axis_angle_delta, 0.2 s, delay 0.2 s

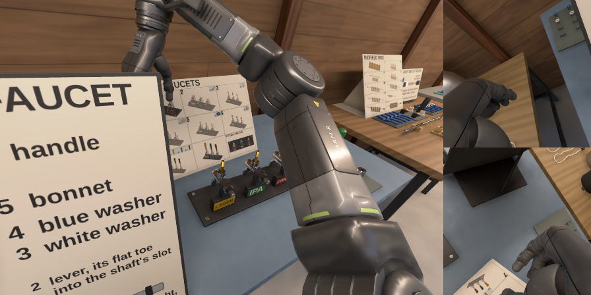R 512 -269 267, 2 -37 -93, -11 92 -37, 13, tips 15 27 124, 15 66 125, 7 43 75, -10 40 66, -22 39 59. L 341 270 236, 0 0 -100, -100 0 0, 96, tips 15 12 123, 21 -106 124, 4 -106 125, -13 -107 122, -28 -104 102. Base. Head -45 29. Camera 130 -62 440, 55 -62 -57, -69 -71 10

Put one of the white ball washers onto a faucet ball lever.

right position: 2.8 8.0 -6.0; rotation: 0.48 -0.37 -0.80 11.5; gripper: 1.3; thumb: 0.0 0.0 -0.1; index: 0.0 0.0 0.0; middle: 0.0 0.0 0.0; ring: 0.0 0.1 -0.1; little: 0.0 0.0 0.0
left position: 0.0 -0.1 0.1
base: 0.0 0.0 0.0
head: 0.1 0.0
